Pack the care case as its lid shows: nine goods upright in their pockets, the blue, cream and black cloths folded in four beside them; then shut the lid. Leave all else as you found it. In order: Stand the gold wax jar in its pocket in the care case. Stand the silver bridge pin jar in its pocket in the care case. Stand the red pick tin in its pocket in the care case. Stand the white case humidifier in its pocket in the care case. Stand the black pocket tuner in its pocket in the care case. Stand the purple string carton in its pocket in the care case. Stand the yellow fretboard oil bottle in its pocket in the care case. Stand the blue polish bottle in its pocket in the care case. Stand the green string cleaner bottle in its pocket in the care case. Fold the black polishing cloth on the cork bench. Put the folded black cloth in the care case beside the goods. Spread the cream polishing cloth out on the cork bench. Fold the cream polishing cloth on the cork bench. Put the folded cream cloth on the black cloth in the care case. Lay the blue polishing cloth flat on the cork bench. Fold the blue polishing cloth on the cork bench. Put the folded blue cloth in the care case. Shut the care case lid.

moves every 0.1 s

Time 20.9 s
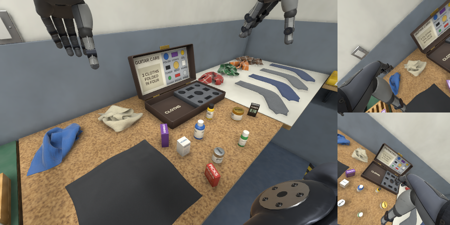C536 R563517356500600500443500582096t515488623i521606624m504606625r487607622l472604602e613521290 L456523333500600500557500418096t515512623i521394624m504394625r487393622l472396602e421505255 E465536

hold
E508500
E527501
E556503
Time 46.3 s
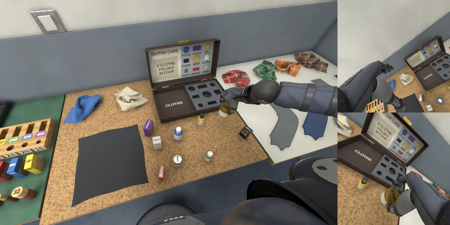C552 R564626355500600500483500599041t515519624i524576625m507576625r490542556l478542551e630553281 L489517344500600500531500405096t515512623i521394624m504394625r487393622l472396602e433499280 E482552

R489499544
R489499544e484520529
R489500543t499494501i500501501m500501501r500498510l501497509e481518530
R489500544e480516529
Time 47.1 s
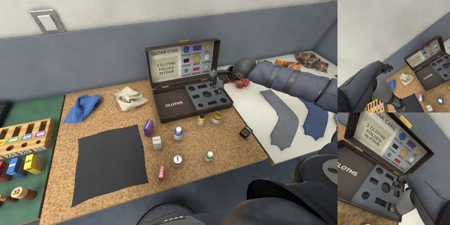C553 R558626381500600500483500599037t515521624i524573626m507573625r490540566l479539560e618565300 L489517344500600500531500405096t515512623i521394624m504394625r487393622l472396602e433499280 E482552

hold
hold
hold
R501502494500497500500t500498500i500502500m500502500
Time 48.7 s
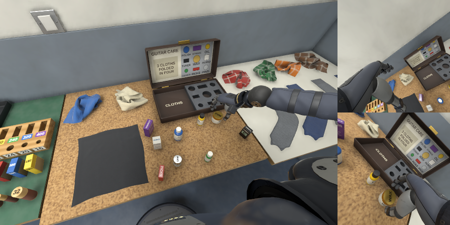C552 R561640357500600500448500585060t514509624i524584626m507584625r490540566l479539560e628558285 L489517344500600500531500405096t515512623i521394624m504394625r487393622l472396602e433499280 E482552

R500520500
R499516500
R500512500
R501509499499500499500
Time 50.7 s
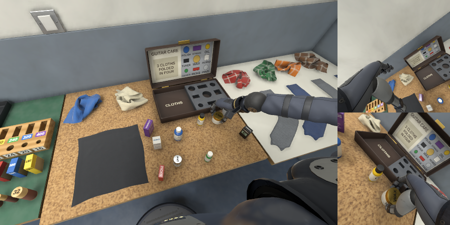C552 R562647357500600500448500585041t515517624i524572625m507573625r490540564l479539558e626562287 L489517344500600500531500405096t515512623i521394624m504394625r487393622l472396602e433499280 E482552

Rt502528493r500500497l501500497
Rt502529493i498484496m499485495r500500497l500500497
Ri498483496
Rr500500497l500500498
R500499500t501521495i498488497m500489497l500501498
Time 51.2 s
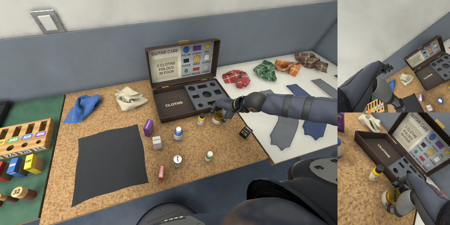C552 R562647357500600500448500585040t515517624i524572625m505572625r490540560l479539554e626562287 L489517344500600500531500405096t515512623i521394624m504394625r487393622l472396602e433499280 E482552

R500497500t501521496r500501497l500501498
R499493500l500501498
R499489500i499489498
R499487499t502522496m501490497r500501499l500501499
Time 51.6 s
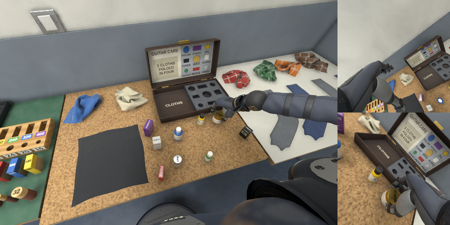C552 R561645357500600500448500585041t515516624i524571625m505572625r490541558l479540552e627561287 L489517344500600500531500405096t515512623i521394624m504394625r487393622l472396602e433499280 E482552

R500488499t502524495
R500491500t502526494i498487497m500488496r499501499l500501499
Rt502529493i498485496m499487496r499501499
R500498500t503530492m499486495
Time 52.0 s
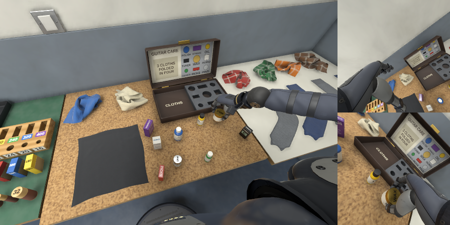C552 R561641357500600500448500585041t515516624i524571626m506572625r490542556l478541551e627559286 L489517344500600500531500405096t515512623i521394624m504394625r487393622l472396602e433499280 E482552

Rr500501499
hold
R499499500
R499494500
R500487500
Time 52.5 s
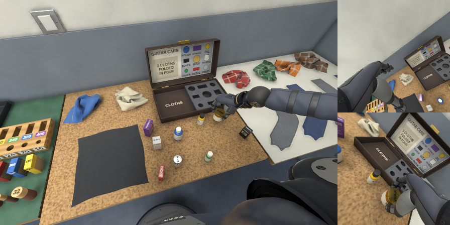C552 R561640357500600500448500585040t516517624i524571625m506572625r490543556l478542551e627559286 L489517344500600500531500405096t515512623i521394624m504394625r487393622l472396602e433499280 E482552

R500480501
R499475504
R497479513500503500500
R495486524500505500500
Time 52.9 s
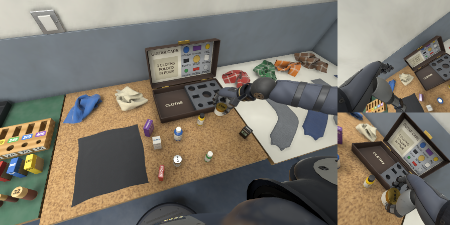C552 R561631359500600500449500586040t516517624i524571625m506572625r490543556l478542551e628557285 L489517344500600500531500405096t515512623i521394624m504394625r487393622l472396602e433499280 E482552

R493494533500507500500
R493498538500508500500
R492500540500508500500e482514527
R492500540500508500500
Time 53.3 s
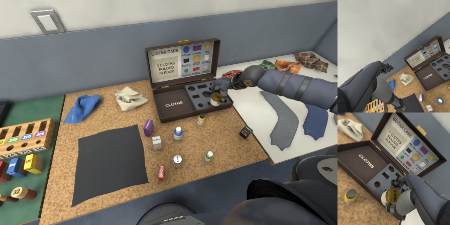C553 R558630374500600499458501591040t516517624i524571625m506572625r490543556l478542551e622564295 L489517344500600500531500405096t515512623i521394624m504394625r487393622l472396602e433499280 E482552

R492499539501508500500
R493500538501508499500
R494501535501508499500
R494503529500507500500
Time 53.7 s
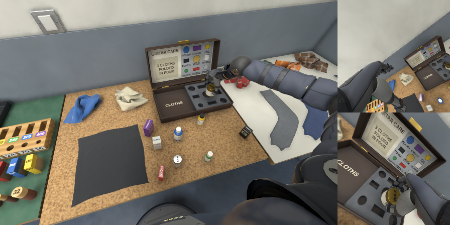C552 R555630391500600500469501595040t516517624i524571625m506572625r490543556l478542551e612569305 L489517344500600500531500405096t515512623i521394624m504394625r487393622l472396602e433499280 E482552

R496509518500504500500
R498515508
R500516502
R501511500
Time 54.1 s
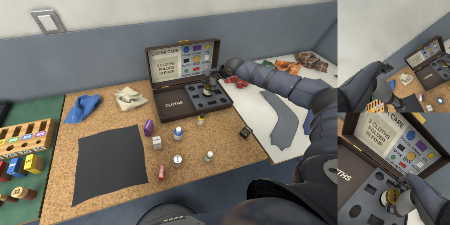C552 R554635396500600499473501596040t516517624i524571625m506572625r490543556l478542551e608572309 L489517344500600500531500405096t515512623i521394624m504394625r487393622l472396602e433499280 E482552

R500505500501500500500
hold
Rt502530493i497484496
hold
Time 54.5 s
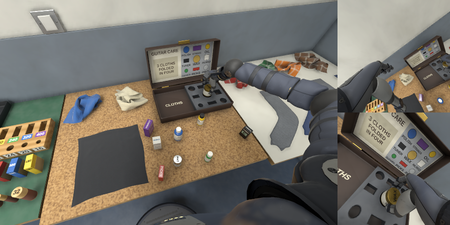C552 R554637396500600500473500596040t516517624i524571625m506572625r490543556l478542551e608573309 L489517344500600500531500405096t515512623i521394624m504394625r487393622l472396602e433499280 E482552

R500500499
R500503499
R500505500
R499506500
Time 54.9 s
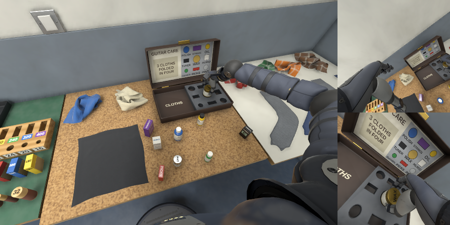C552 R554638396500600500473500596040t515516625i523571625m506572625r490543556l478542551e608573309 L489517344500600500531500405096t515512623i521394624m504394625r487393622l472396602e433499280 E482552

R499506500
R500507499
R500510499
R500511499
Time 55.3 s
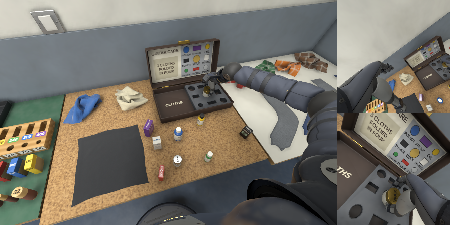C552 R554641396500600500473500596040t515516624i523571625m505572625r490543556l478542551e607575309 L489517344500600500531500405096t515512623i521394624m504394625r487393622l472396602e433499280 E482552

R500510499
R500506499
hold
hold
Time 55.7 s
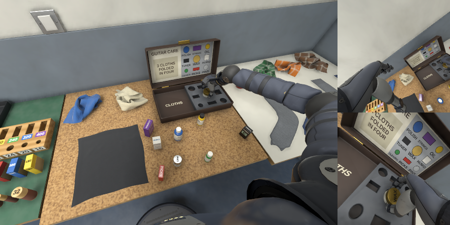C552 R554644396500600500473500596040t515517625i523572625m505572625r490543556l478542551e606576309 L489517344500600500531500405096t515512623i521394624m504394625r487393622l472396602e433499280 E482552

Rt501515497i499492498m501493498
Rt500499500i500499500m500499500
Rt500498500i500501500m500501500
Rt500497500i500503500m500502500
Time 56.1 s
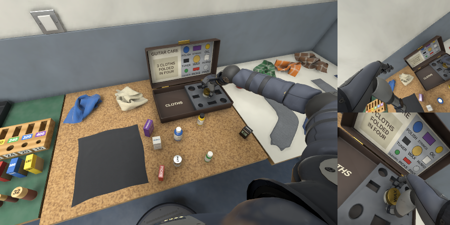C552 R554644396500600500473500596044t515514625i523573626m506574625r490543556l478542551e606576309 L489517344500600500531500405096t515512623i521394624m504394625r487393622l472396602e433499280 E482552

Rt500497500i500504500m500503500
Rt500494500i500509500m500508500r500499502l500499501
Rt500495500i500512500m500509500r500498506l501497503
Rt500498500i500511500r500499505l501498505
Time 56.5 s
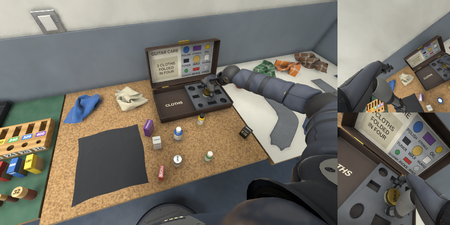C552 R554644396500600500473500596059t515509624i523583626m506582625r490541559l478539553e606576309 L489517344500600500531500405096t515512623i521394624m504394625r487393622l472396602e433499280 E482552

Ri500508499m501503500r500499503
Rt500501500i500503499m501502500r500500502l500500502
Ri500497500r500500502l500501503
Rr500500502
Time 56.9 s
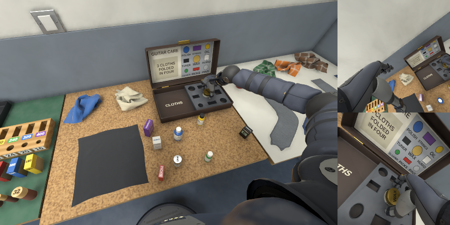C552 R554644396500600500473500596060t515510624i523586625m507584625r490541563l478540557e606576309 L489517344500600500531500405096t515512623i521394624m504394625r487393622l472396602e433499280 E482552

Ri500496501r500500502l500500503
Rr500500502
Rr500500502
R500496500r500500502l501500501
R500489500i501499500m500499500
